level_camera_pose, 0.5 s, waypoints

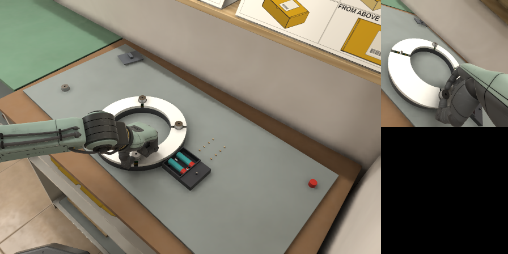R -119 702 548, 1 100 0, 52 0 86, 15, tips 22 32 129, 23 80 131, 8 52 89, -13 48 80. Base. Camera 1510, 4 72 69, 100 -5 0
R470675387501600500552500586015t500500500i500500500m500500500r500500500 B500500500

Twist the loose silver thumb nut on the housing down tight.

R470675388500600500492500600016i499500500
